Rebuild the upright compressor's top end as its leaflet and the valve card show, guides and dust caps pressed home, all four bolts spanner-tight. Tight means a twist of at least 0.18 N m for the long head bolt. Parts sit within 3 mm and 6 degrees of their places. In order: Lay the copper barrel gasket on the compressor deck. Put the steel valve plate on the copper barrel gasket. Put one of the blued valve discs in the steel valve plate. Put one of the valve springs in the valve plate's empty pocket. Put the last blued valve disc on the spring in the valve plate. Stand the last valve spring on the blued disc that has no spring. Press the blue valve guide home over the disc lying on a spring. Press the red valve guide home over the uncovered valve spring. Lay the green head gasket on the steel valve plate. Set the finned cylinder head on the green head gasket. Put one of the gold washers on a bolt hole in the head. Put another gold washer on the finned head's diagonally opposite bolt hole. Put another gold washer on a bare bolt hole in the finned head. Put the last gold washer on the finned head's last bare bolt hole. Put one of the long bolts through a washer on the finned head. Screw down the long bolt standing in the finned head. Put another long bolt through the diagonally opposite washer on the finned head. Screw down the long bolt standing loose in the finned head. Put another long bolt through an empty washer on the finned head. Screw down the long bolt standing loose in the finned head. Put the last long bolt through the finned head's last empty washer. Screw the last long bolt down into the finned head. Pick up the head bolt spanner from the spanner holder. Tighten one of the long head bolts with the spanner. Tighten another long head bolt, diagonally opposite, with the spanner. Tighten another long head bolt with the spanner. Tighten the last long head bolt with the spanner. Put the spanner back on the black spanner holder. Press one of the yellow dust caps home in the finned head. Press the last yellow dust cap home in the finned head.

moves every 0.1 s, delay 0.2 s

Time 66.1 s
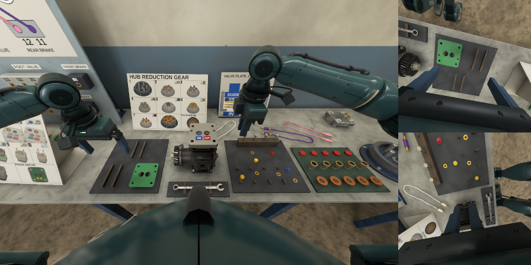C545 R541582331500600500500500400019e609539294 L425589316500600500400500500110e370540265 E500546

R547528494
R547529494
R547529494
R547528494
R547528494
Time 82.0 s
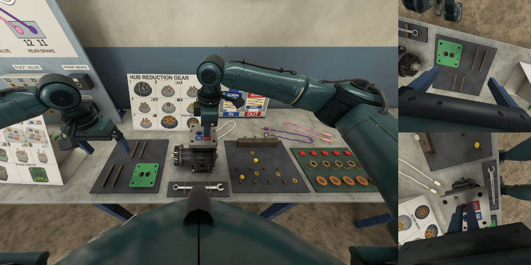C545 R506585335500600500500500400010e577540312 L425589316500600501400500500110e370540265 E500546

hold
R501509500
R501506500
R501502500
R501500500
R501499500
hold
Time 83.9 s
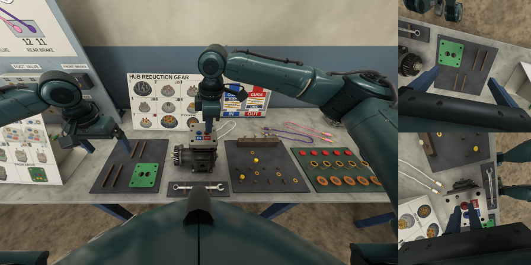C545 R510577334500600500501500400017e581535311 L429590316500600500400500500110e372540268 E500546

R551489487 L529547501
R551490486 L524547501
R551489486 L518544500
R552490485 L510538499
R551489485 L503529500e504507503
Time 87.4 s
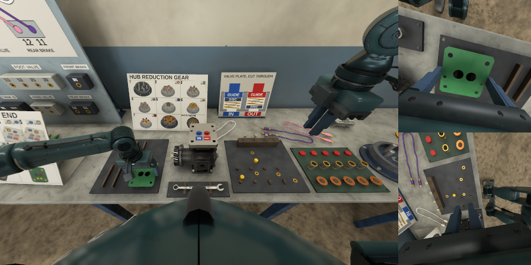C545 R575563317500600500500500400017e627534269 L443625317500600500400500499099e380555278 E500546

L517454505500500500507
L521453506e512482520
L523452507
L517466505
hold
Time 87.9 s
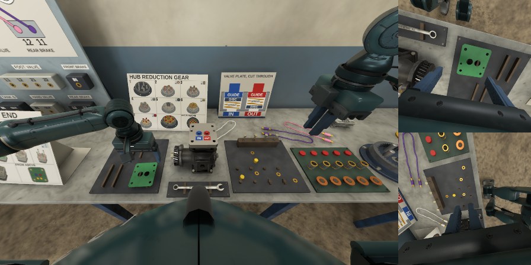C545 R575563317500600500500500400017e627534269 L451601319500600500400500499096e384546286 E500546

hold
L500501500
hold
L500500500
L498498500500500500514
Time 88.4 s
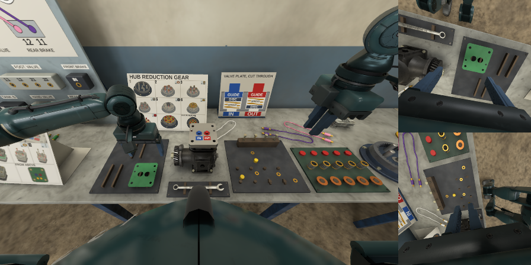C545 R575563317500600500500500400017e627534269 L453597320500600500400500499096e385545288 E500546

L495495499
L488505497
L479526495
L476543494
L480548494
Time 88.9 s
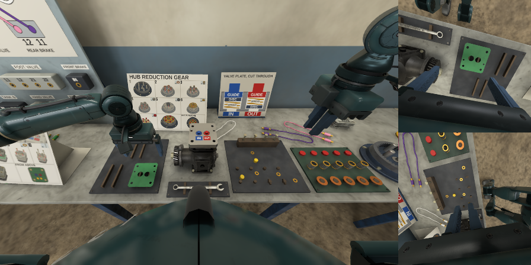C545 R575563317500600500500500400017e627534269 L448601319500600500400500499110e381546284 E500546

L487544496500501500500
L493535498
L498523500
L500510500
hold
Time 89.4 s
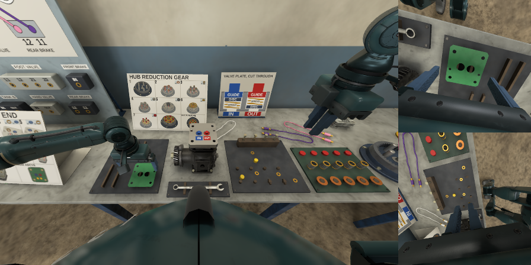C545 R575563317500600500500500400017e627534269 L442621317500600500400500499110e379553278 E500546

hold
hold
L500508499
L499516499500499500500
L498519499
L499516500e502502502
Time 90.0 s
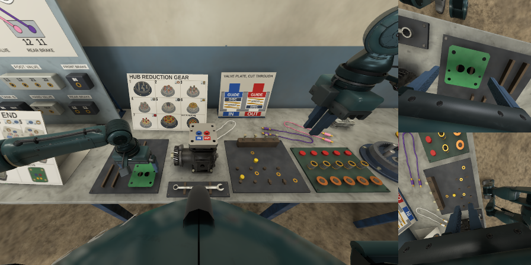C545 R575563317500600500500500400017e627534269 L442624317500600500400500499110e379555278 E500546

L500510499e501499502
Le501500501
hold
hold
L500500500500500500486
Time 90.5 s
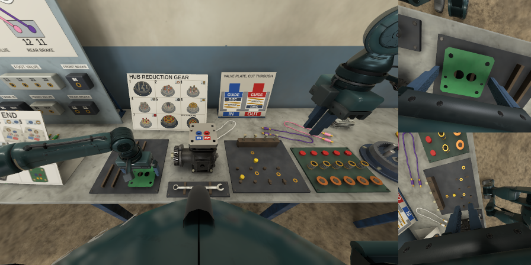C545 R575563317500600500500500400017e627534269 L442629317500600500400500499110e380555278 E500546

hold
hold
hold
hold
hold
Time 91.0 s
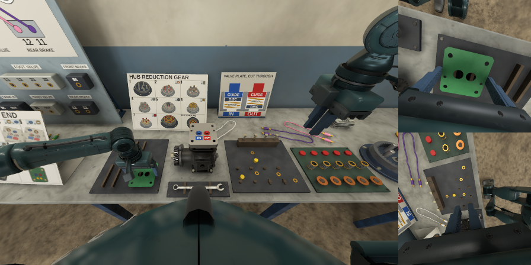C545 R575563317500600500500500400017e627534269 L442629317500600500400500499099e380555278 E500546

L500489500
L501477500
L505464502
L511457504
L518453506
L523453506
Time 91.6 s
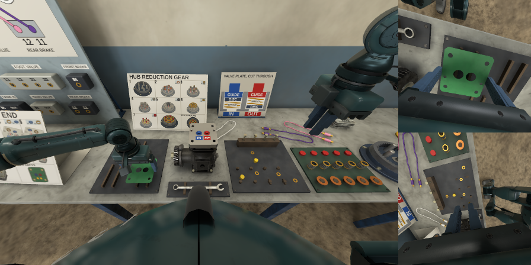C545 R575563317500600500500500400017e627534269 L444616318500600500400500499099e379551279 E500546

L524453507e516482523
L524453507
L526453508
L529456508
L535463510
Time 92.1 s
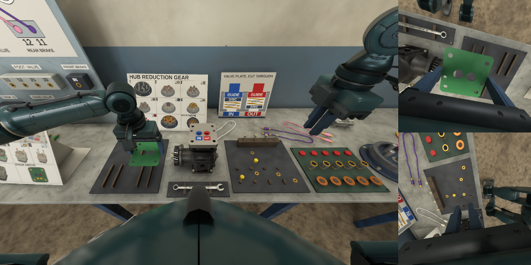C545 R575563317500600500500500400017e627534269 L456591321500600500400500499099e388543291 E500546

L541472512
L547483513
L550492514
L552498515e547493522
L551500515
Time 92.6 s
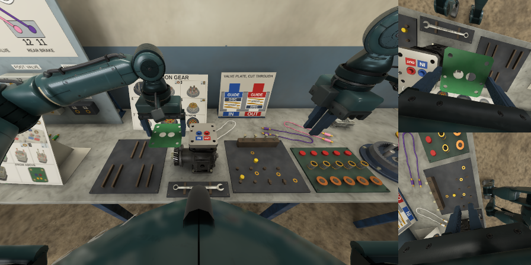C545 R575563317500600500500500400017e627534269 L478578327500600500400500499099e408537306 E500546

L550501515
L545503513
L530510509
L513516504
L503512502
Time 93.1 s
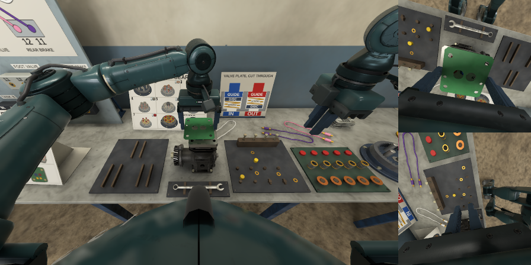C545 R575562317500600500500500400017e627534269 L502579334499600499400499499099e431535313 E500546

hold
hold
hold
L499503500500501500500
L499505500
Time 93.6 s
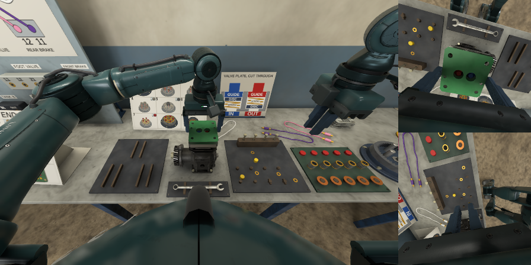C545 R575562317500600500500500400017e627534269 L503582334500600500400500499099e431537313 E500546

L499506500
L500505500
hold
hold
hold
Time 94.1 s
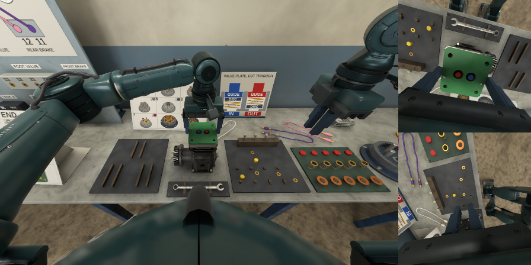C545 R575562317500600500500500400017e627534269 L503584334500600500400500500099e431538313 E500546

L500502500
L500503500
hold
L499502500500500501500
hold
hold
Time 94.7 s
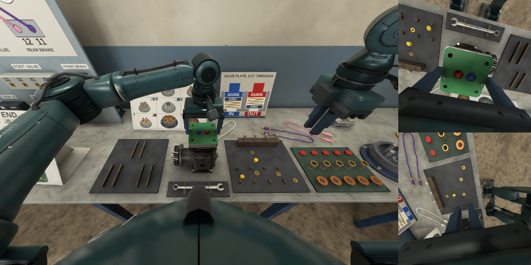C545 R575562317500600500500500400017e627534269 L503585334500600500400500500099e431538313 E500546

L500500500500500500500
hold
hold
hold
L500500500500500500511
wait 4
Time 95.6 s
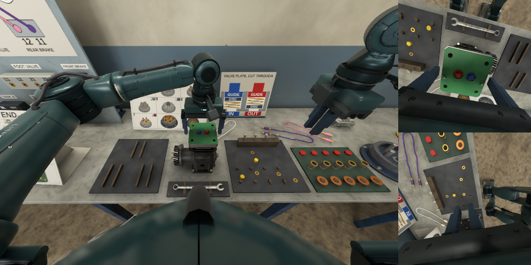C545 R575562317500600500500500400017e627534269 L503585334500600500400500500110e431538313 E500546

hold
L499489499500500501500
L494479498
L479476492
L462481486
L452487482e452494487
L449490480e447485481
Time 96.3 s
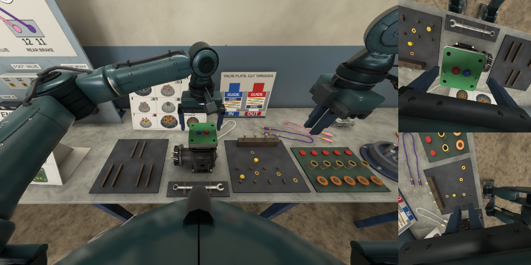C545 R575562317500600500500500400017e627534269 L497577332499600500400499500110e423535311 E500546

L448492480e448487477
L447492480e449494473
L447492480499500500500
L447491479
L448492479
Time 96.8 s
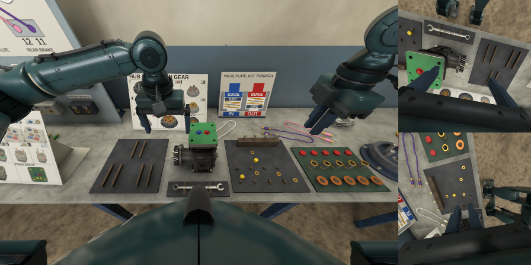C545 R575562317500600500500500400017e627534269 L470572322500600501400500500110e396531298 E500546

L448492480
L447492480
L447492480
L447492479
L448492480
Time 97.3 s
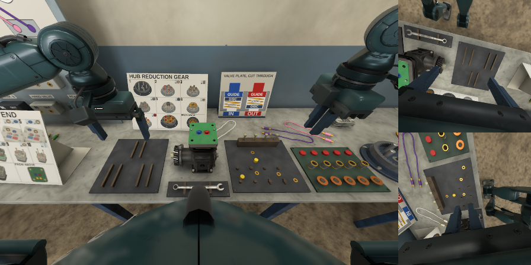C545 R575562317500600500500500400017e627534269 L442567311500600500400500500110e376532276 E500546

L448492480
L450492481
L459493484
L471496489
L485498495
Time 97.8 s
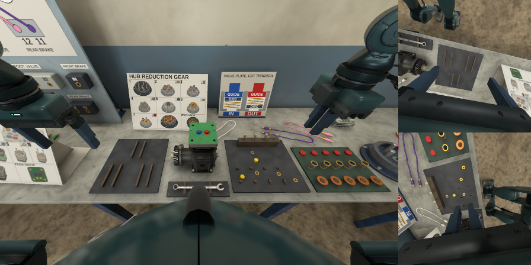C545 R575562317500600500500500400017e627534269 L416563301500600500400500500110e366534249 E500546

hold
L500500500
hold
hold
B499499501
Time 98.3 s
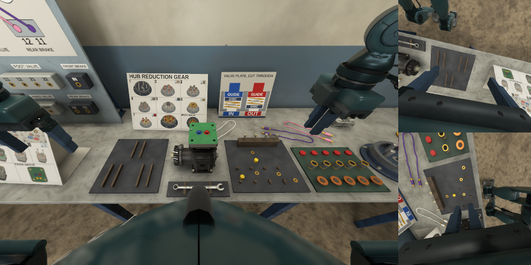C545 R575562317500600500500500400017e627534269 L410562298500600500400500500110e365535245 E500546

B498496503
B497493506
B496491509
B495489511
B494486513
B492483516
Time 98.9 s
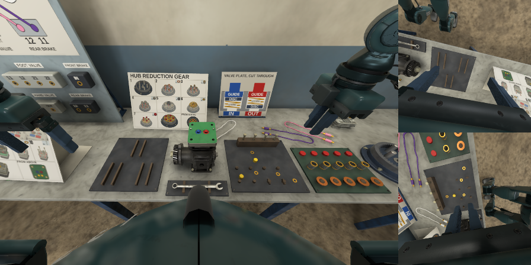C545 R575562317500600500500500400017e627534269 L410562298499600500400499500110e365535245 E500546

B491480518
B490478520
B490476522
B489474524
B488472526
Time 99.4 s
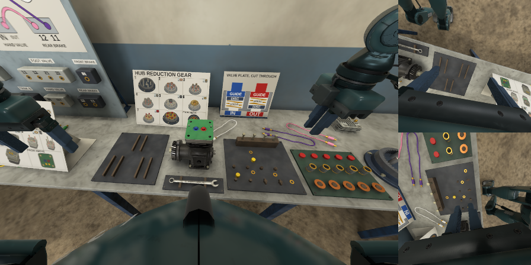C545 R575562317500600500500500400017e628534270 L410562298500600500400500500110e366535243 E500546

B486469528
B486468530
B485466531
B485465533
B484463534
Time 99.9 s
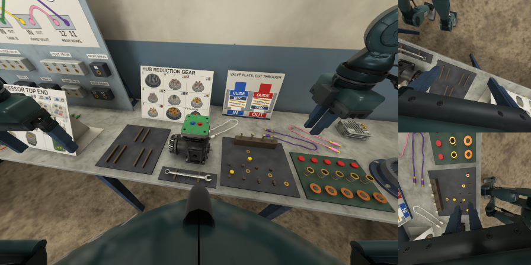C545 R575562317500600500500500400017e629534270 L410562299500600500400500500110e367535243 E500546

B484462535
B483461536
B483460537
B482459538
B482458538
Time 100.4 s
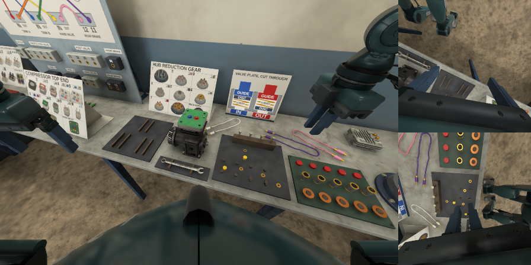C545 R575562317500600500500500400017e629534270 L410562298500600500400500500110e367535242 E500546

B482458538
B482458538
B482458538
B483458539
B483459538
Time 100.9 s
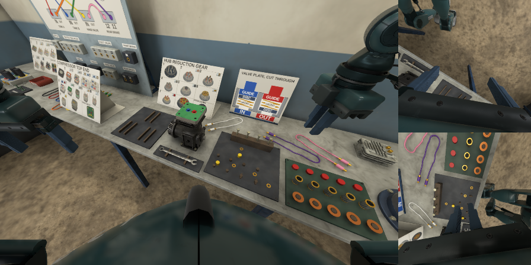C545 R575562317500600500500500400017e629534270 L410562298500600500400500500110e367535242 E500546

B483459538
B482460537
B483460536
B483462535
B484463534
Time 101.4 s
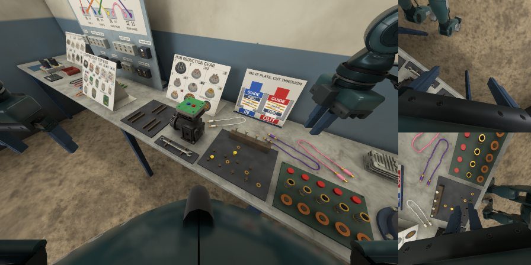C545 R575562317500600500500500400017e629534270 L410562298500600500400500500110e367535242 E500546

B485464533
B486466531
B486468530
B486470529
B487471527
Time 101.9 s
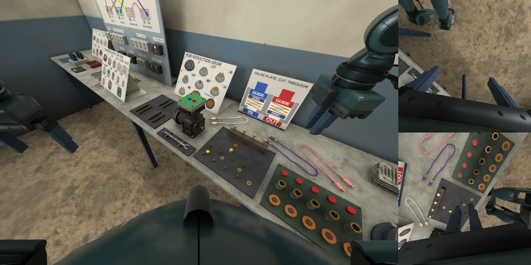C545 R575562317500600500500500400017e627534269 L410562298499600500400499500110e365535245 E500546

B488473524
B489475522
B490478520
B492480519
B493483516
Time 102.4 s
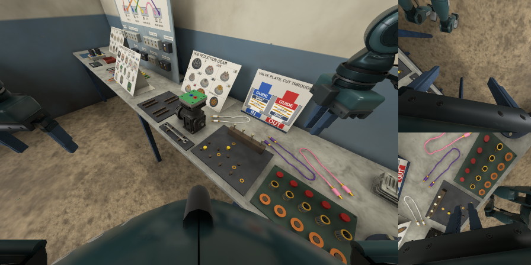C545 R575562317500600500500500400017e628534269 L410562298499600500400499500110e366535243 E500546

B493485514
B494488511
B495491509
B497493506
B498496504
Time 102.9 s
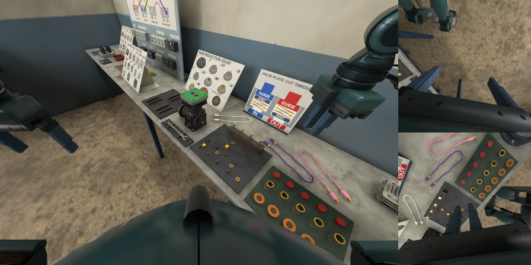C545 R575562317500600500500500400017e627534269 L410562299499600500400499500110e365535245 E500546

hold
hold
L499500500500500499500
hold
hold
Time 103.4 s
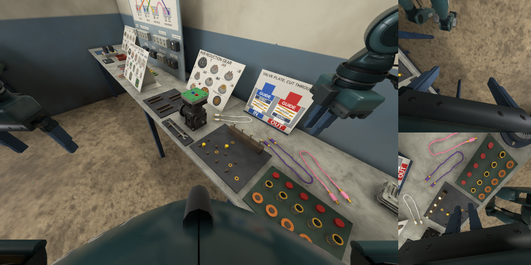C545 R575562317500600500500500400017e627534269 L410562298500600500400500500110e365535245 E500546

hold
R501499500500500500540
R505491499500501500540
R512485497500503500540
R528492492500508500540
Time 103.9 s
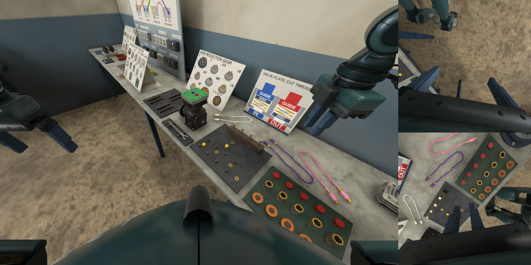C545 R575562316500600500500500400026e627534269 L410562298500600500400500500110e365535244 E500546

R544505488500512500540
R552511486500514500540
R553512486500514500540
R553511486500514500540
R553511486500515499500
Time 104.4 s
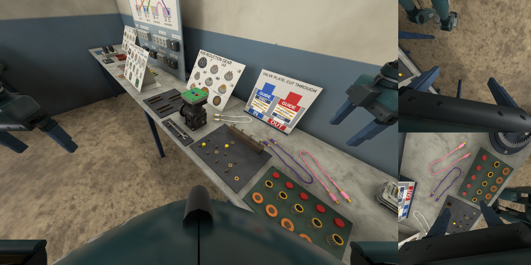C545 R597562311499600500480500402075e633535250 L410562298500600500400500500110e365535244 E500546

R553511486500515499500
R553511486500514499500
R553512486500514500500
R553512485500514500500e499501478
R554511485500515499500e499502483
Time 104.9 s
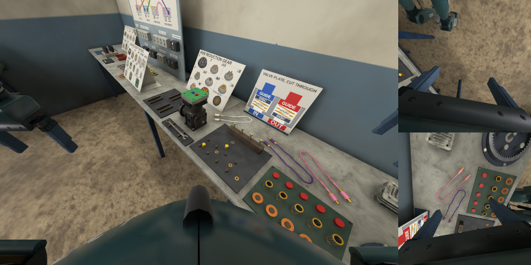C545 R626568303499600500455500411106e634535232 L410562298500600500400500500110e365535244 E500546

R553511486500515499500
R553511486500514499500
R553512486500514499500
R553511487500514500500
R552513487500514500500
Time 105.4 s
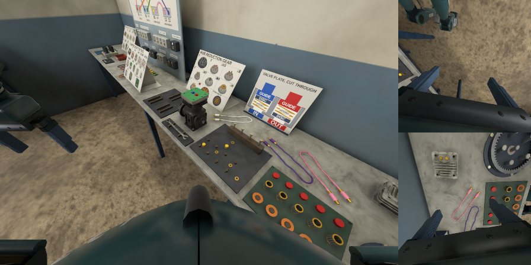C545 R654574296499600500433500426106e633535225 L410562298500600500400500500110e365535244 E500546

R547520488500513499500
R539529490500511499500
R525537494500507499500
R512543498500503499500
R504546500
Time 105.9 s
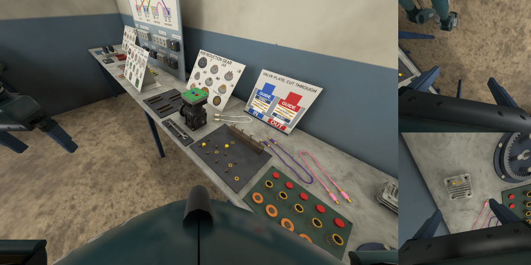C545 R676587290499600500419499441106e634535228 L410562298500600500400500500110e365535244 E500546

R500545501500500500500
R499538501
R500529500
R500516500
hold
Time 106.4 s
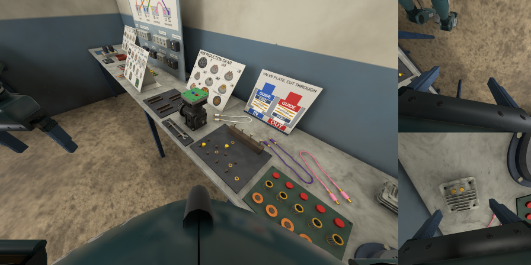C545 R677607290500600500419499442106e634536230 L410562298500600500400500500110e365535244 E500546

hold
hold
R502508501
R505516502
R506521503
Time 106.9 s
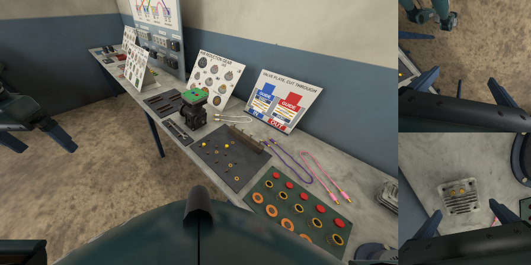C545 R677610290500600500419500442106e634536232 L410562298500600500400500500110e365535245 E500546

R506522503
R504521501
R502518501
R501510500
hold
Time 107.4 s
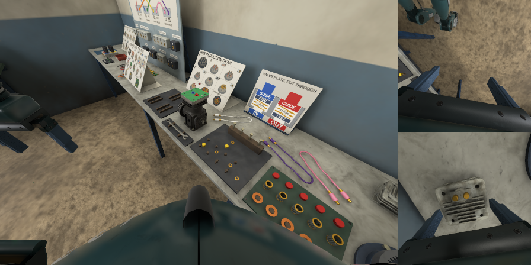C545 R680621291500600500419500442106e634538238 L410562298500600500400500500110e365535244 E500546

hold
R500500500
R500500500500500500474
hold
hold
hold
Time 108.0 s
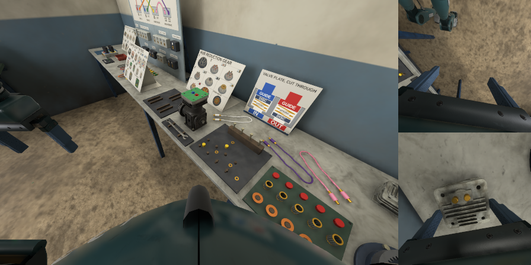C545 R680622291500600500419500442100e634539239 L410562298500600500400500500110e365535244 E500546

hold
hold
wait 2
R500488500
R500473500
R500455501
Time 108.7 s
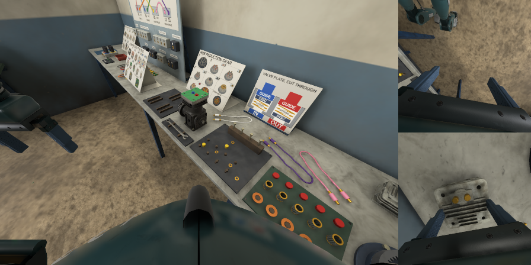C545 R680621291500600500419499442094e634538238 L410562298500600500400500500110e365535244 E500546

R499443501e500496484
R500439501e500498487
R498440501e500499492
R490442503501501500500e500499494
R481446505500503500500
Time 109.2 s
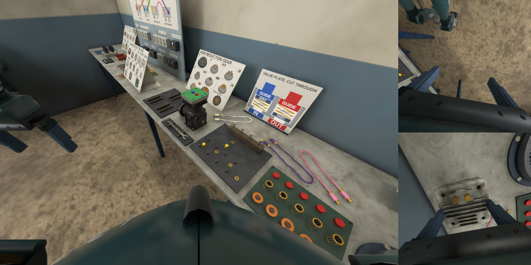C545 R679594291500600500419499442094e634536231 L410562298500600500400500500110e365535245 E500546

R467456508500505500500
R455467510500506500500
R448477511501506500500
R445484512501507500500
R443487512500508501500
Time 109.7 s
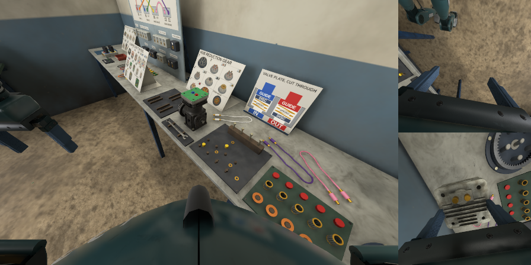C545 R664574294500600500414500448094e634536228 L410562298500600500400500500110e365535244 E500546

R442488512500508501500
R442488512500507501500
R442488512500507501500
R442488512500507501500
R442488513500508500500
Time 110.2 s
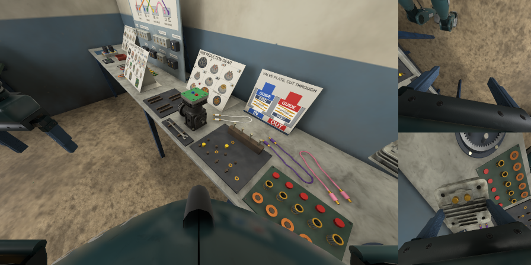C545 R633568301500600500407500462094e634535229 L410562298500600500400500500110e365535245 E500546

R442488512500508500500
R442488512500507501500
R443488512500507501500
R442488513500507501500e495497543
R442488512500507501500e492494544
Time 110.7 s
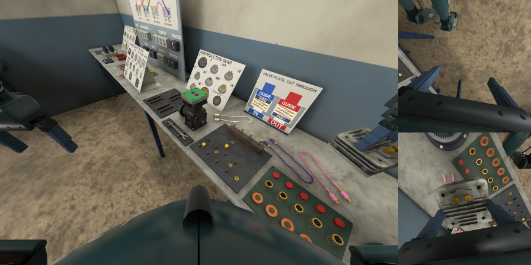C545 R603562307501600500403501476094e634535244 L410562298500600500400500500110e365535244 E500546

R443487512500508501500e489491547
R443487512500508500500
R443488512500507500500
R443488511500507501500e477482546
R445488511500507501500e476474539
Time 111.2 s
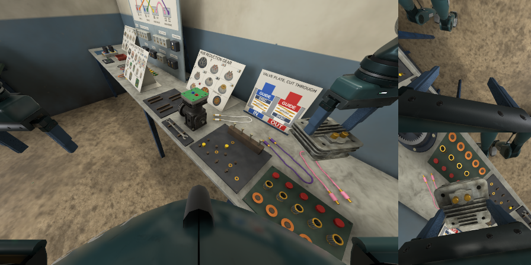C545 R574557313501600500401501490094e627531269 L410562298500600500400500500110e365535244 E500546

R456489509500506500500e477476531
R468492506500504500500e482484522
R483495503500502501500
R494497501500501501500
hold
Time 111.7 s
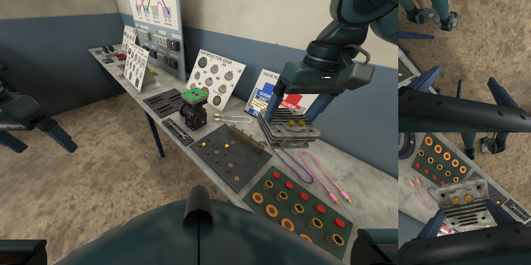C545 R554553317500600500400500499094e617522284 L410562298500600500400500500110e365535244 E500546

hold
hold
B501501499
R500498500 B502504496
B503507493
B504509491
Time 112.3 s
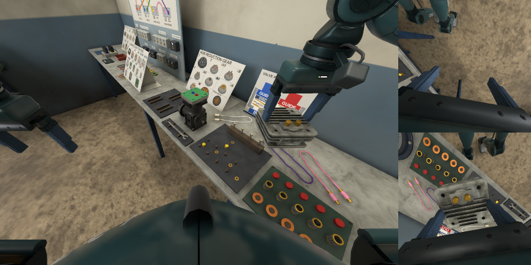C545 R553553317500600500400500499094e617522284 L410562298500600500400500500110e365535244 E500546

B506512489
B508514486
B509517483
B510519480
B511522478
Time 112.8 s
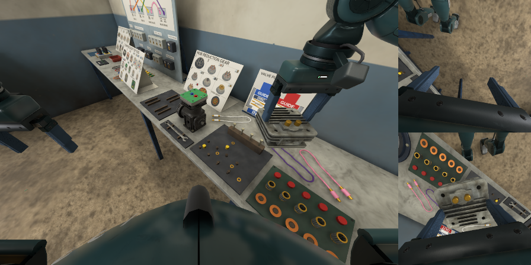C545 R553553317500600500400500499094e617522284 L410562298500600500400500500110e366535243 E500546

B513524476
B514526474
B515527472
B516529470
B517531468
